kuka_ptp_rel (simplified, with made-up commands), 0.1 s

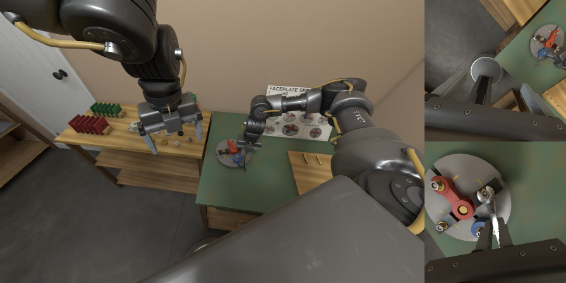R joints 84 53 -107 108 -69 -10 -4, 455 -364 66, 2 3 -100, -54 -84 -3, 13. L joints 138 -5 -106 106 -55 40 -153, 383 -45 389, 0 0 -100, 0 -100 0, 110. Torso joints 780. Base. Camera 121 -32 673, 60 -26 -76, -40 -92 0

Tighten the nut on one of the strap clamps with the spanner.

R: PTP_REL {A1 0.18, A2 0.34, A3 -0.06, A4 0.21, A5 -0.05, A6 0.12, A7 -1.60}
R: GRIP(0.0)
L: PTP_REL {A1 0.02, A2 0.02, A3 0.05, A4 0.07, A5 0.00, A6 -0.02, A7 0.06}
